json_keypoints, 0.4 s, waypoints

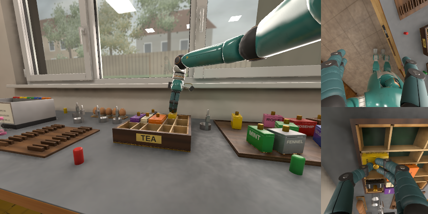R 537 -545 95, 10 13 -99, -54 84 6, 4, tips 0 -11 145, 12 9 146, -12 11 147. L 486 145 416, 0 0 -100, 0 -100 0, 126, tips 0 75 145, 12 -74 147, -12 -74 147. Base. Head -46 9. Camera 165 -67 204, 69 -71 -16, -72 -70 0
{"right": {"points": [525.0, -560.2, 213.7, 542.9, -554.8, 94.6, 530.2, -535.0, 95.9], "thumb": [0.0, -10.5, 145.0], "index": [11.5, 9.1, 146.0], "middle": [-11.5, 11.1, 146.7]}, "left": {"points": [485.8, 144.9, 535.7, 485.7, 71.8, 415.7, 485.5, 217.9, 415.7], "thumb": [0.0, 75.1, 145.4], "index": [11.5, -74.1, 146.5], "middle": [-11.5, -74.1, 146.5]}, "base": [0.0, 0.0, 0.000], "head": [-0.801, 0.161]}

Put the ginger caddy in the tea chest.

{"right": {"points": [525.2, -560.0, 212.1, 544.8, -557.4, 92.8, 528.4, -531.9, 94.5], "thumb": [0.0, -14.7, 145.2], "index": [11.5, 13.6, 146.3], "middle": [-11.5, 14.8, 146.9]}, "left": {"points": [485.8, 145.3, 536.5, 485.8, 72.2, 416.6, 485.7, 218.3, 416.5]}, "base": [-0.3, -0.2, 0.000]}
